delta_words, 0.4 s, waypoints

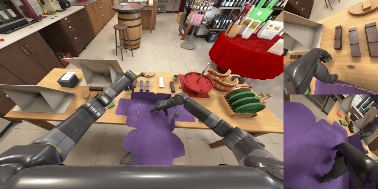R 129 653 338, 0 100 1, -98 0 20, 73, tips 16 -14 122, 16 106 123, 7 43 74, -10 40 66, -21 39 60. L -91 627 529, 11 97 -20, 48 -23 -84, 56, tips 15 -12 124, 21 -82 125, 4 -83 125, -12 -83 122, -28 -85 109. Base. Head 0 52. Camera 1465, 0 78 62, 100 0 0

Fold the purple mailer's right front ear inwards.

R right 1 down 9 near 2 tipaway 0 close 15t498506502i499499500m500500500r500500499l500500500 L right 2 near 45 tipaway 1 cw 2 open 1t500500500i500500500m500500500r500501500l500500500 B500500500
